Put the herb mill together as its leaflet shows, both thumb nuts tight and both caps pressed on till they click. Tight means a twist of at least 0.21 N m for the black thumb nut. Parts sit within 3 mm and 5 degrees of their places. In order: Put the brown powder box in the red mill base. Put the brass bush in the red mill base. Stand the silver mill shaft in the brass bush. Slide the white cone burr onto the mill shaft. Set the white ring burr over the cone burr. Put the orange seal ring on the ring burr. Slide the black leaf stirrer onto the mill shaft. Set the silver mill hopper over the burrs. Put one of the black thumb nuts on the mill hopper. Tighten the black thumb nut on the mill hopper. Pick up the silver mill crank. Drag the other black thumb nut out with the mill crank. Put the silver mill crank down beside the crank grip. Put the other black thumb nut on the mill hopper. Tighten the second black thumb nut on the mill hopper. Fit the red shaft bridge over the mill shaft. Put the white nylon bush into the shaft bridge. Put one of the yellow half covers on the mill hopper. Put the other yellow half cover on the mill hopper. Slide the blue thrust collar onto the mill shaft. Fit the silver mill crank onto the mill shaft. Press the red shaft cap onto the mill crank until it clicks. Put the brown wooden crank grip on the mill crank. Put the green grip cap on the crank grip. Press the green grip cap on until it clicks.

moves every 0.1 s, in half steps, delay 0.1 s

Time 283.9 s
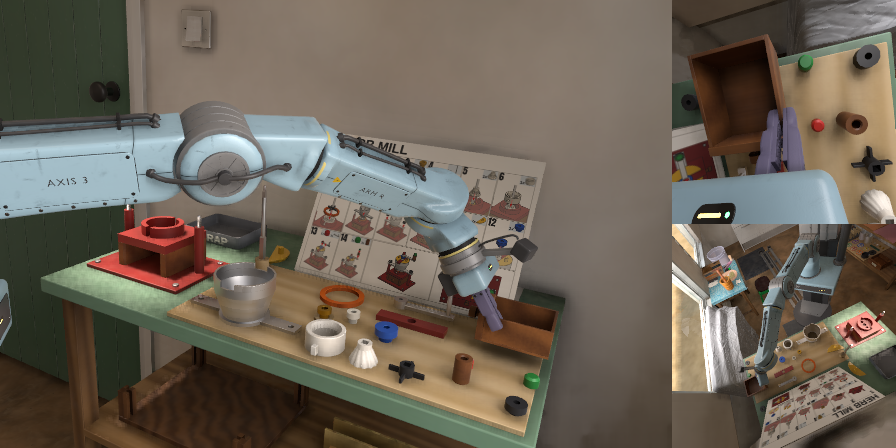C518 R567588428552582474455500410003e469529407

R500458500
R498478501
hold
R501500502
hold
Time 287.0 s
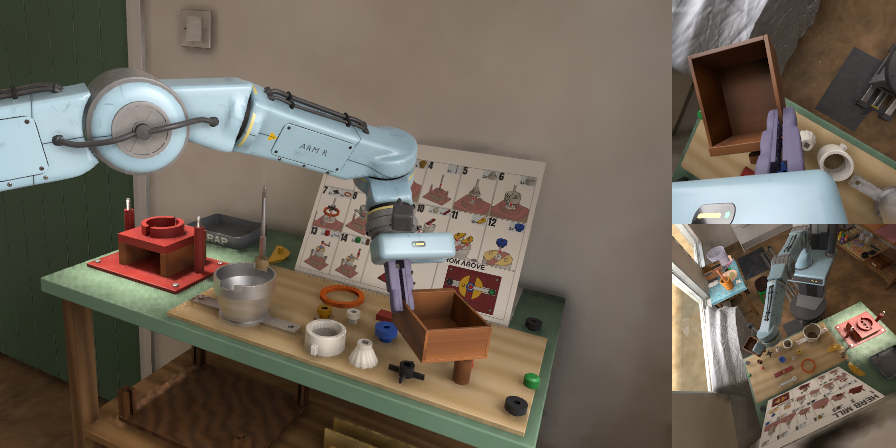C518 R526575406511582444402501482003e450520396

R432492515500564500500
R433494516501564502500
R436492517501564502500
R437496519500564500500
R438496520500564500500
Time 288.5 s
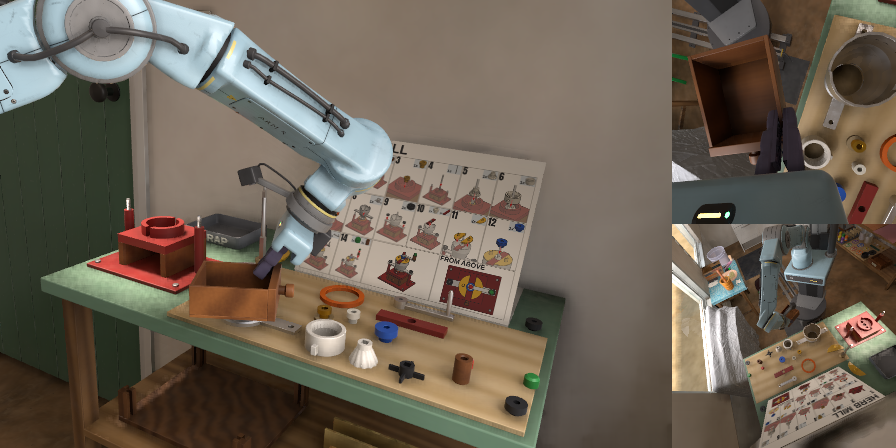C518 R479572423443582503505500600003e444496388

R459502529500562500500
R462502530500562500500
R464502529500564500500
R467504529500564500500
R467504529500562500500
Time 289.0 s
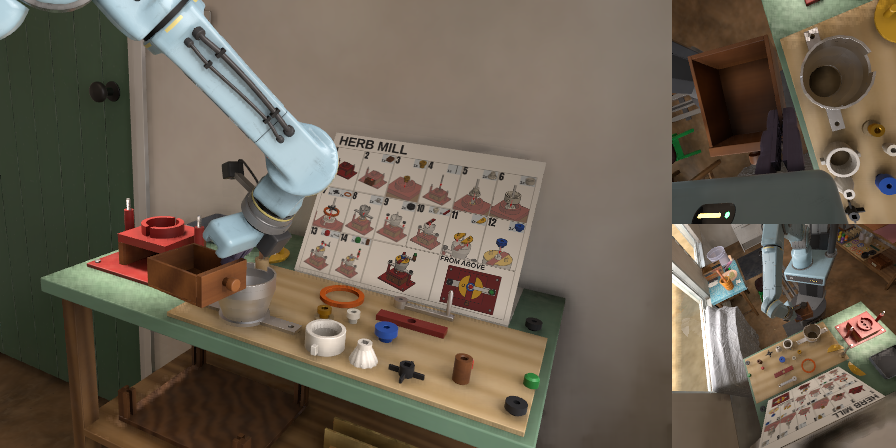C518 R468573432454582534561500579003e435482386

R467504529500562500500
R469506529500562500500
R472506530502562499500
R472506530502562499500
R474506529500562500500e455474520
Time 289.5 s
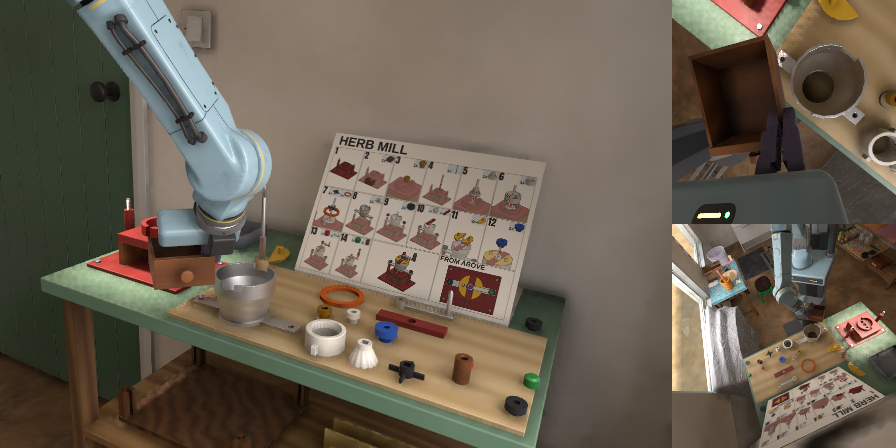C518 R460575440482582555595500531003e424471388

R479506525500556500500e463480514
R480506524500550500500e473486507
R482506520500548500500e468488518
R482508523500546500500e454494543
R484506522502544499500e444496555
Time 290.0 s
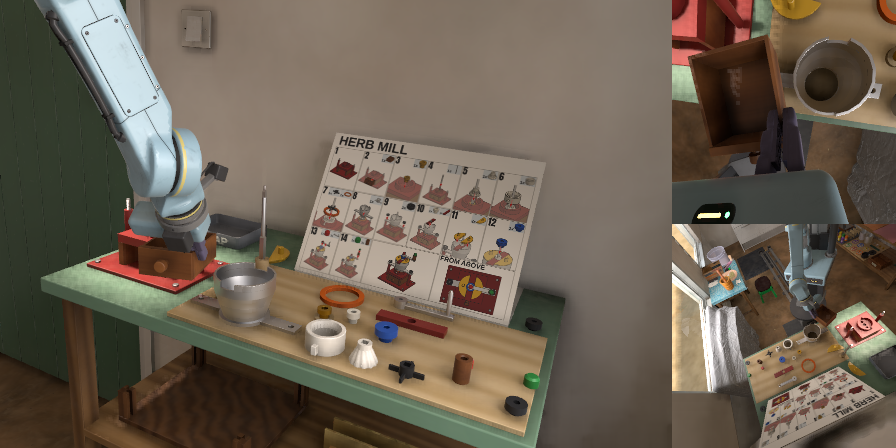C518 R454577446511582556598500481003e414466392

R487504517502538499500e451498548
R491502511502530499500
R496502508500518500500
hold
hold
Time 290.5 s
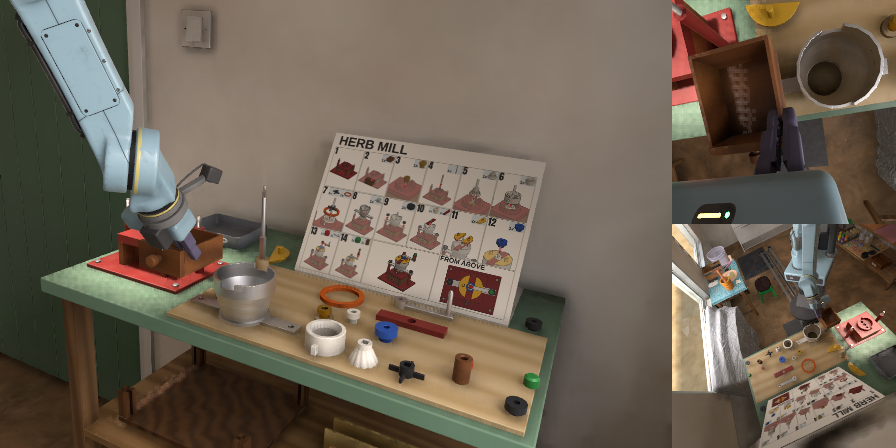C518 R451578450526582551589500455003e403466403

hold
hold
R483506507
R465516516
R443524524
R433530526502500499500
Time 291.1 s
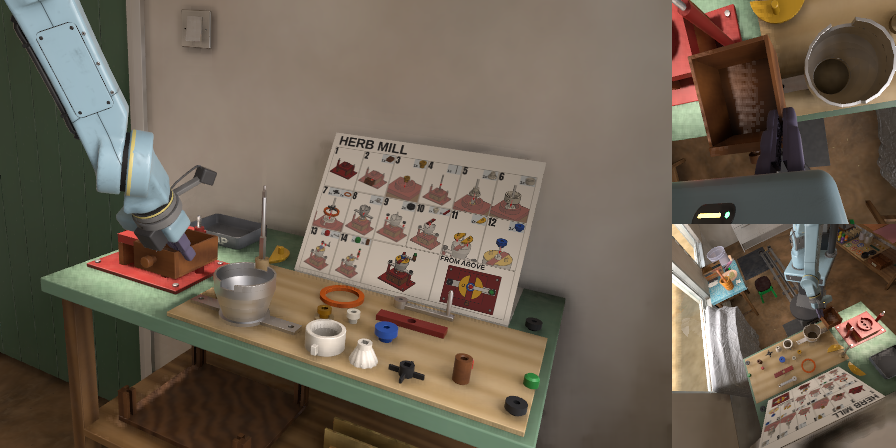C518 R449579451525582551589500455003e400466406

R425532530
R423532531
R423534531
R426534531
R439534529
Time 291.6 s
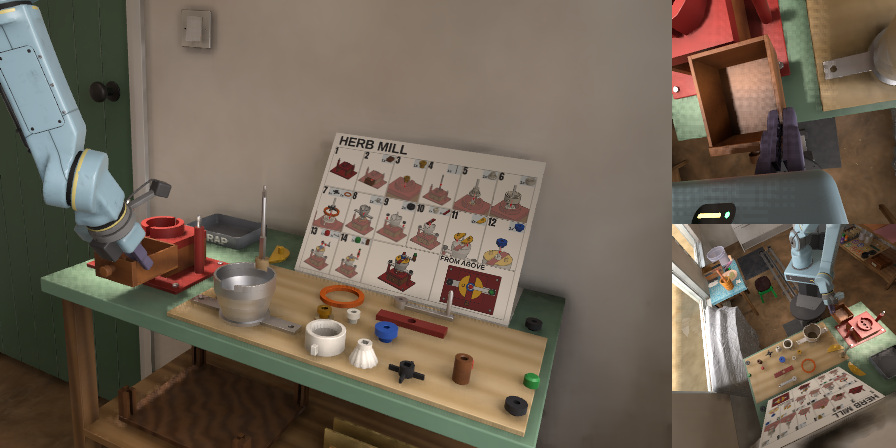C518 R430588458526582552589500455003e385472421

R454532528
R480524527501500502500
R499514523
R510506520
R510500520
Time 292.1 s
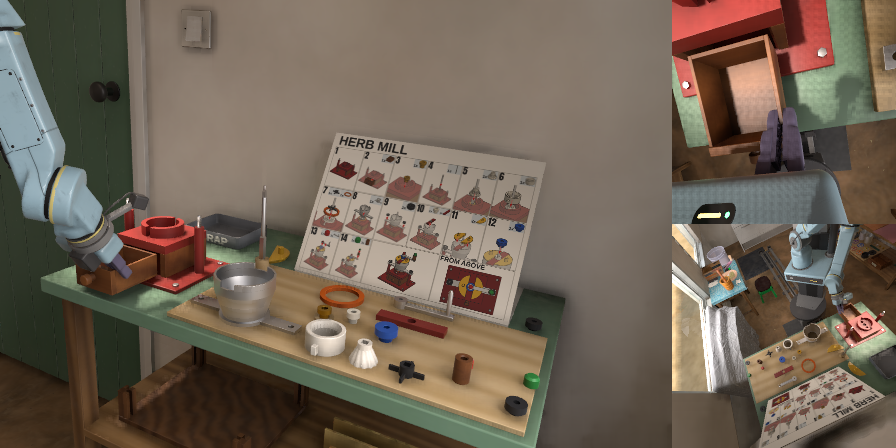C518 R418596467526582552589500455003e377479429

R513500525
R517500530
R521500539
R522498544
R518502539
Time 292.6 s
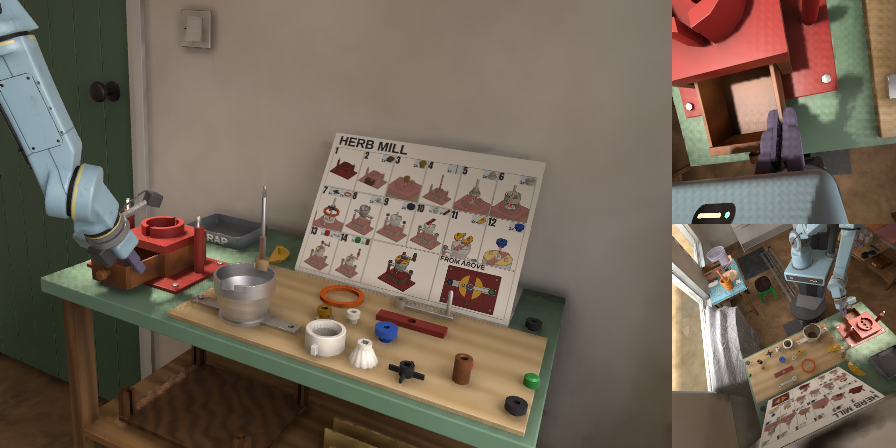C518 R422597475526582552589501455003e380481430

R513502525
R507502513
hold
hold
R500502500502500499514
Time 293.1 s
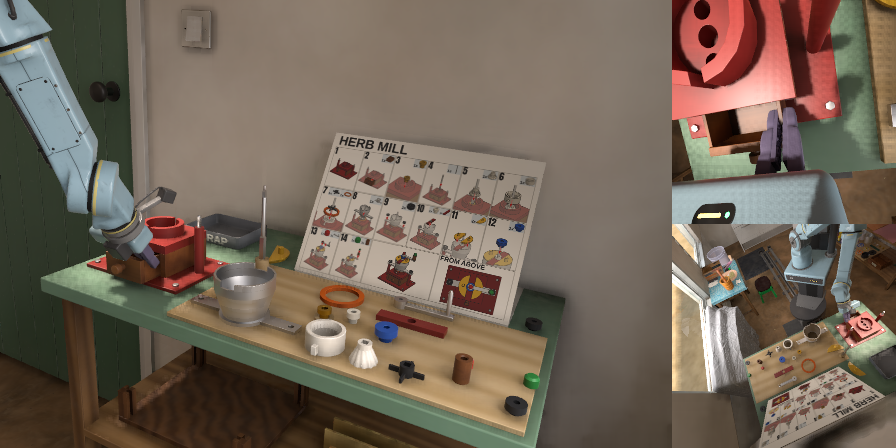C518 R425597481525582552589501455003e383482430

R500502500502500499504
R500504500500500500500
hold
R500502503
hold
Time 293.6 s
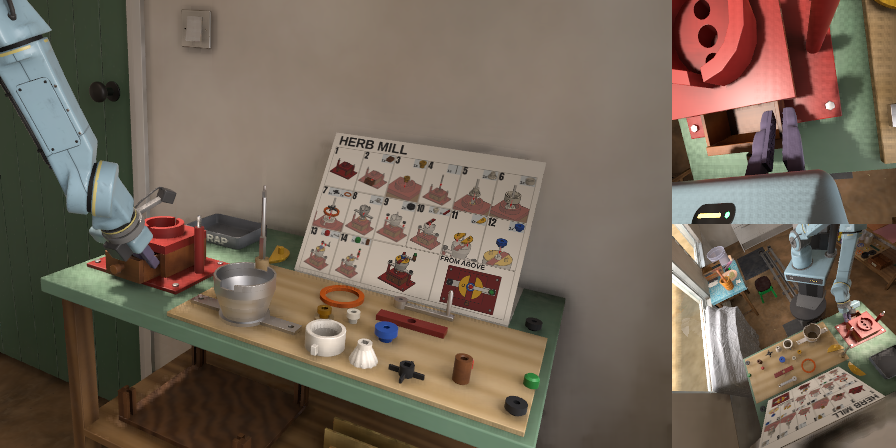C518 R425597480526582552589501455010e383482431

hold
R500502500
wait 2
R503502498
R505498496
R503486493
R495472489500500500490
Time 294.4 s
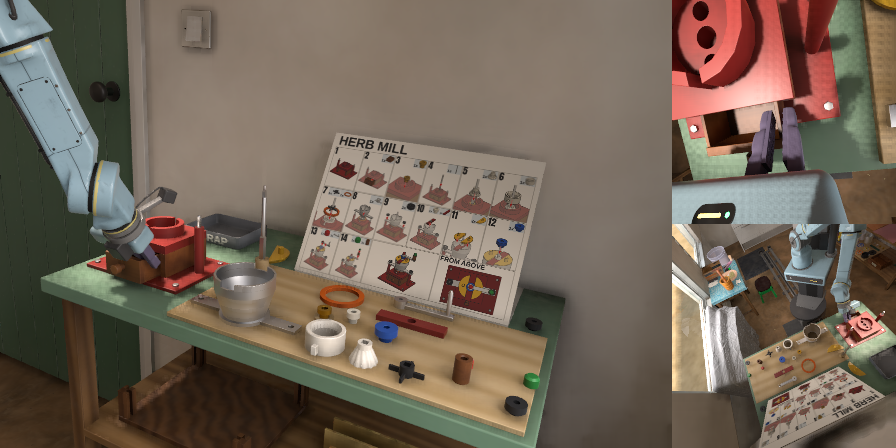C518 R426596480526582552589501455010e383482430

R476466478498500501500
R458472469494500502500
R438498466491500504500e449482495
R423522465489498505500
R413534469489496505500
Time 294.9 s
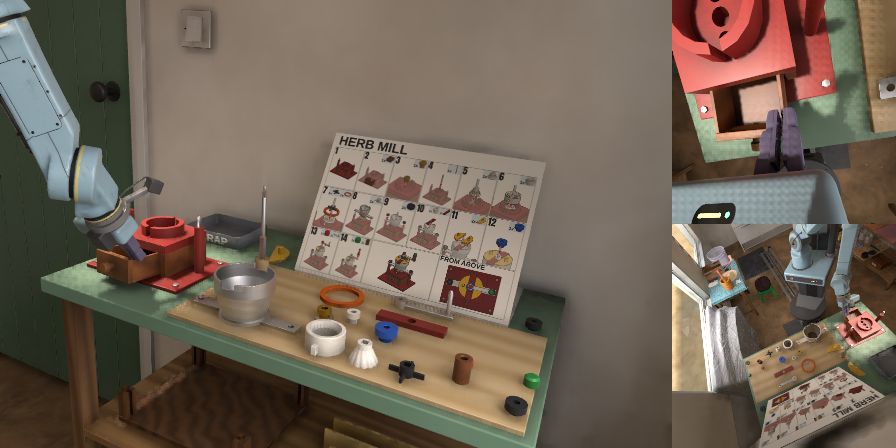C518 R421591475526583549589500454004e377476427

R496498498500500500500 B500500500
R496494501500498503500
hold
hold
hold
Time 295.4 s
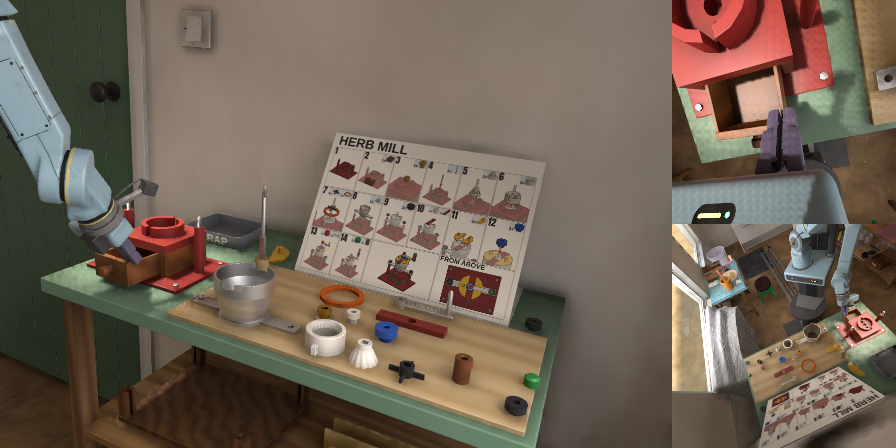C518 R420592473530583548587497451003e372477429

hold
R493498500
R496500501
R498500501
R500500503
R503500508500496500500
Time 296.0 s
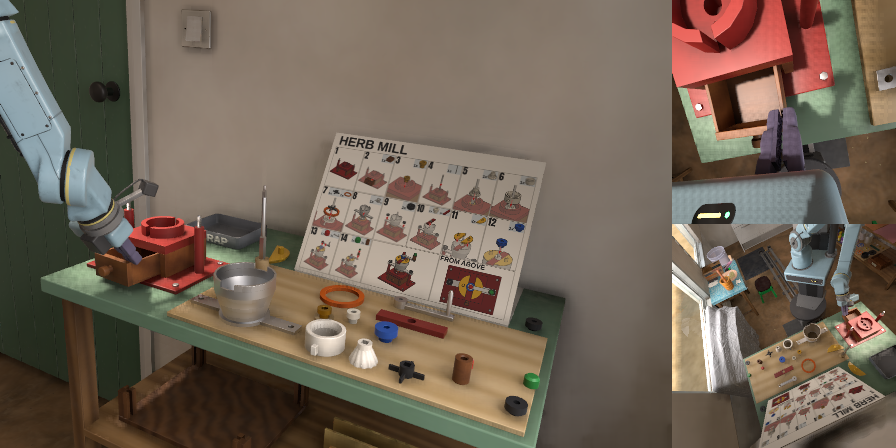C518 R420592473529583548587497451003e373477429

R508502514500494500500
R510502517500494500500
R511500519500494500500
R510500517500494500500
R509502516501494502500
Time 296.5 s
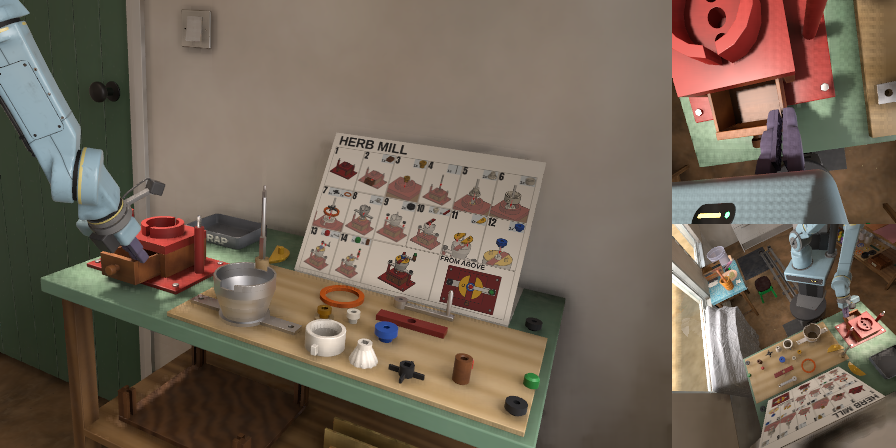C518 R423592476527583548589497455003e377478429

R506502508
R502500503
hold
hold
hold
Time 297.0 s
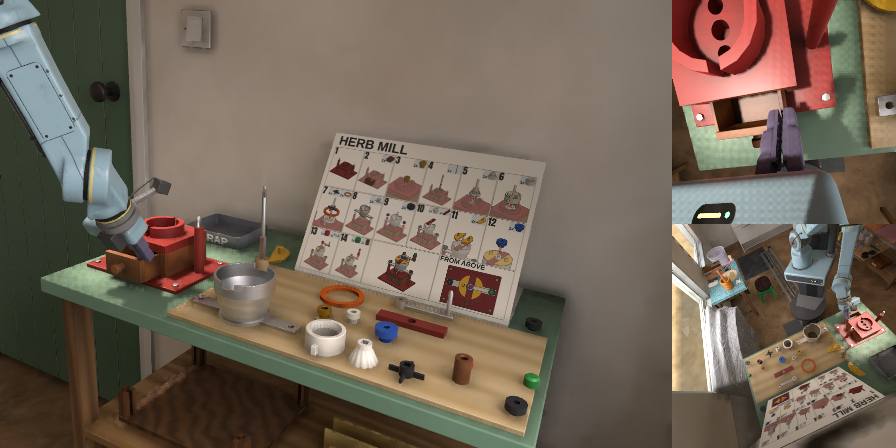C518 R424593478525583549590498457003e380478428

hold
hold
R499500498
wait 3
R500500500500500500514
R500500500499500498505
hold
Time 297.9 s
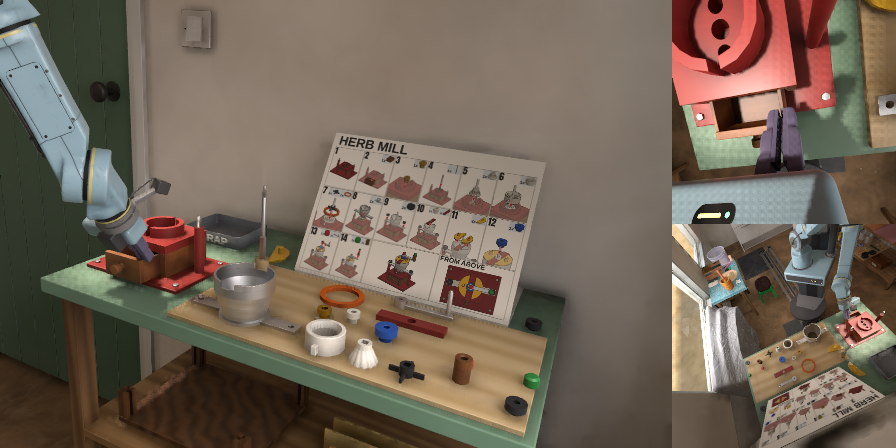C518 R424593478525583549590498457007e380478428

hold
hold
hold
R503500498
R505496496
R499482488
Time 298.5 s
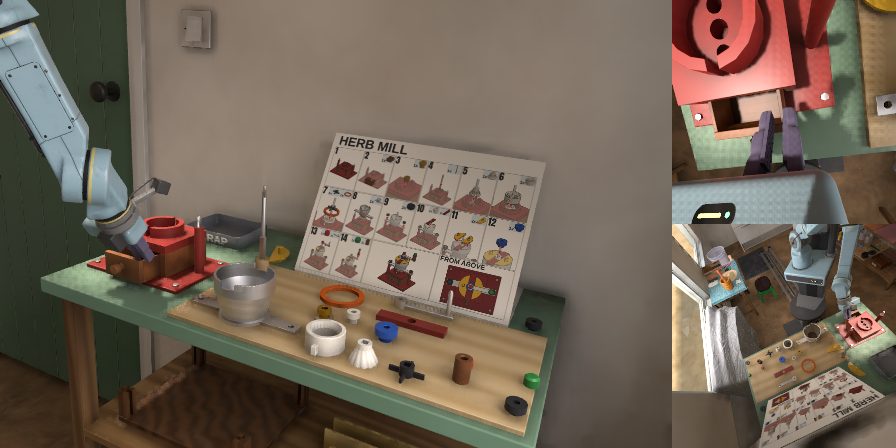C518 R424593478526583549590497457011e379479428

R484474482501500502500
R456494473498500504500
R431522469493502507500
R430538474493502507500
R449542485495502506500
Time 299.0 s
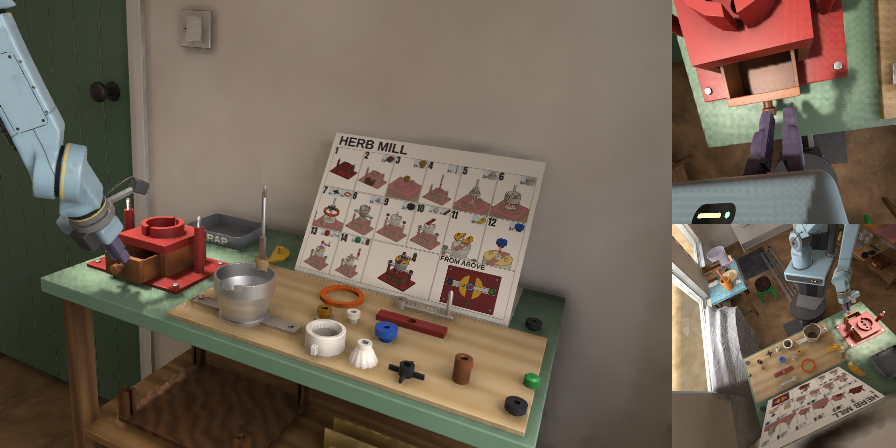C518 R413592472523585547590499457011e374475426

R478536501e477528526
R502522516500500500489
R512510526500500500500
R515504531
R519500536
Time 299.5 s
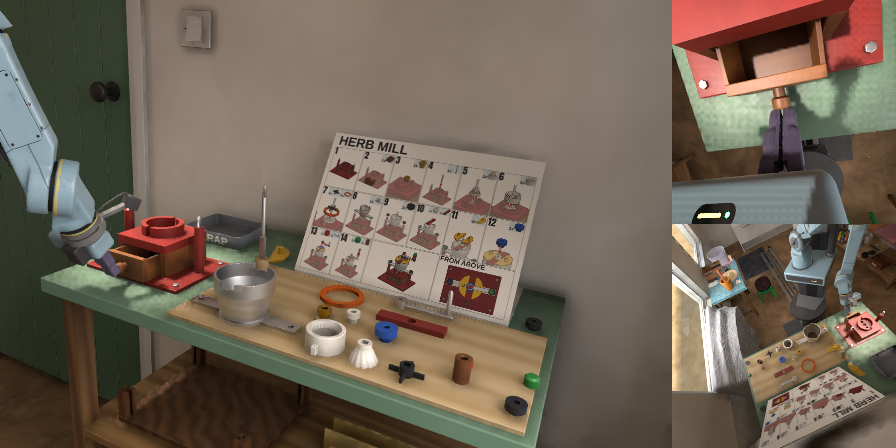C518 R411599474522587545590500456000e370481432

R520500538
R514498529
R510498520
R506500515
R507500513
